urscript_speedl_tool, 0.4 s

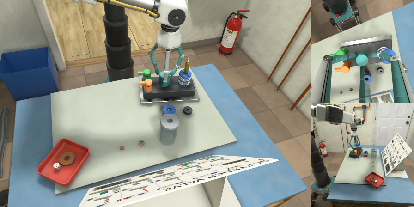R 64 580 640, 0 100 0, 85 0 -53, 48, tips 0 -31 200, 27 15 199, -26 15 199. Base. Camera 1484, 3 76 65, 100 -5 0

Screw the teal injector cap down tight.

speedl(in_tool([0.000, -0.001, 0.000, 0.00, 0.01, 0.00]), a=5)
rq_move(196)
set_thumb([0.000, 0.015, 0.000])
set_index([-0.010, -0.005, 0.003])
set_middle([0.009, -0.005, 0.003])
set_base([0.000, 0.000, 0.000])
